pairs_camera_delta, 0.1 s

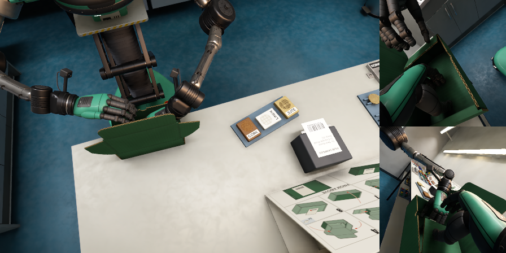R -196 -37 674, 63 38 68, 78 -24 -58, 54, tips 15 13 124, 21 83 125, 4 83 125, -13 83 122, -28 86 109. L -98 9 759, 3 41 91, 96 -26 8, 43, tips 15 -18 124, 21 -76 126, 4 -75 125, -12 -76 122, -27 -78 109. Base. Camera 1565, -2 -40 -92

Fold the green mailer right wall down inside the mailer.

R: position x=-14 y=+5 z=-6 rotation rx=-0.2 ry=+0.6 rz=-0.3 thumb thumb_x=+0 thumb_y=+1 thumb_z=+0 index index_x=+0 index_y=+0 index_z=+0 middle middle_x=+0 middle_y=+0 middle_z=+0 ring ring_x=+0 ring_y=+0 ring_z=+0 little little_x=+0 little_y=+0 little_z=+0 | L: position x=+3 y=+5 z=+13 rotation rx=+0.6 ry=+1.5 rz=-0.7 grip=+3 thumb thumb_x=+0 thumb_y=+1 thumb_z=-1 index index_x=+0 index_y=-6 index_z=+1 middle middle_x=+0 middle_y=+0 middle_z=+0 little little_x=+0 little_y=+0 little_z=+0 | base forward=+0 left=+0 turn_left=+0.0
